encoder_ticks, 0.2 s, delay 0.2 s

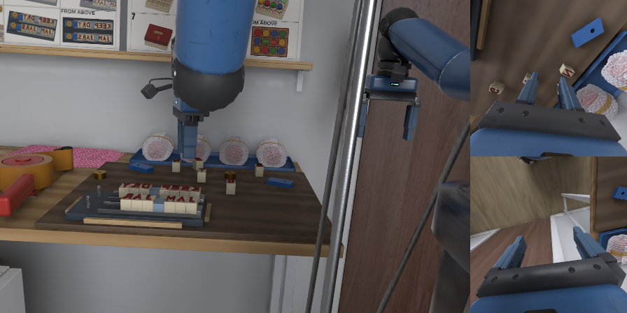R joints -14 27 85 0 -113 14, 571 -93 137, 0 0 -100, 0 100 0, 94. L joints 15 22 81 0 -103 -82, 554 339 71, 0 0 -100, 92 39 0, 41. Torso joints 773. Base. Camera -300 190 288, 97 4 -25, 6 -100 6
1888,2358,3020,2047,766,2208,94,2214,2302,2971,2047,873,1117,41,773,0,0,2048

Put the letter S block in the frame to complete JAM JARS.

1887,2356,3023,2048,765,2208,94,2185,2395,2821,2051,932,1214,41,773,0,0,2048
